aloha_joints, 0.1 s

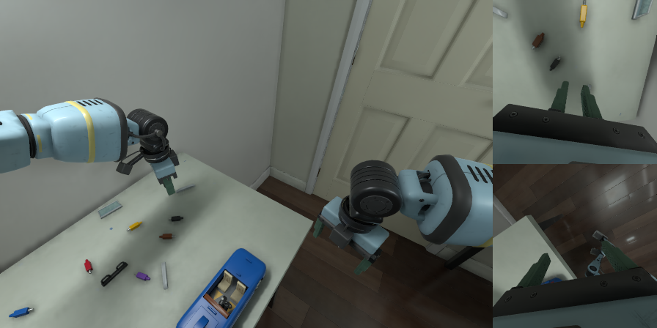R joints 100 50 -92 120 78 -84 123, 410 -206 98, 1 0 -100, -78 -62 -1, 98. L joints 117 27 -120 68 -74 67 -20, 607 230 89, 0 0 -100, 83 55 0, 25. Torso joints 453. Base. Head 0 42. Camera 170 0 574, 74 0 -67, 0 -100 0
[2.039, 0.465, -2.087, 1.180, -1.288, 1.175, -0.350, 0.23, 1.742, 0.864, -1.611, 2.098, 1.358, -1.468, 2.144, 0.89, 0.453, 0.000, 0.000, 0.000, 0.001, 0.734]

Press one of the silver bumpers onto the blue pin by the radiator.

[2.044, 0.470, -2.089, 1.195, -1.292, 1.171, -0.341, 0.23, 1.743, 0.867, -1.611, 2.105, 1.357, -1.469, 2.148, 0.89, 0.453, 0.020, 0.006, -0.072, 0.001, 0.734]
